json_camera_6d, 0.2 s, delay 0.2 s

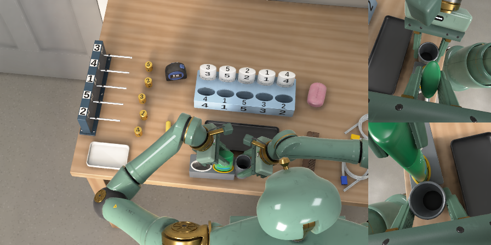R 181 134 1769, -53 33 78, 8 -90 43, 49. L 122 102 1697, 54 41 73, -8 90 -43, 27. Camera 1711, -3 -43 -90
{"right": {"position": [0.181, 0.134, 1.769], "rotation": [-0.843, -0.295, -0.449, 0.085, -0.898, 0.431], "gripper": 0.049}, "left": {"position": [0.122, 0.102, 1.697], "rotation": [0.834, -0.174, -0.523, -0.084, 0.897, -0.434], "gripper": 0.027}}

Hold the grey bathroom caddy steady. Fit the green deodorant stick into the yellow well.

{"right": {"position": [0.180, 0.134, 1.770], "rotation": [-0.844, -0.297, -0.448, 0.087, -0.898, 0.432], "gripper": 0.038}, "left": {"position": [0.123, 0.113, 1.719], "rotation": [0.836, -0.172, -0.521, -0.084, 0.898, -0.432], "gripper": 0.017}}
